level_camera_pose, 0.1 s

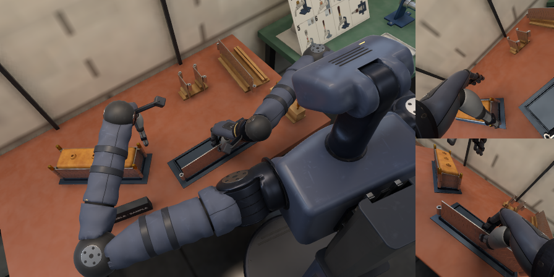R -79 863 537, -23 97 -5, -68 -12 72, 0, tips 15 41 124, 20 55 126, 4 53 125, -12 49 122, -27 51 110. L -309 734 547, 0 100 0, 37 0 -93, 96, tips 15 12 123, 21 -106 124, 4 -106 125, -13 -107 122, -28 -104 102. Base. Camera 946, -11 83 55, 99 13 0
R480716384477597495432488572000t500500500i500500500m500500500r500500500l500500500 L423683387500600500537500407096t500500500i500500500m500500500r500500500l500500500 B500500500

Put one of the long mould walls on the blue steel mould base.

R480716384474596493432487572000t500515494i500489496m500497498r500498499
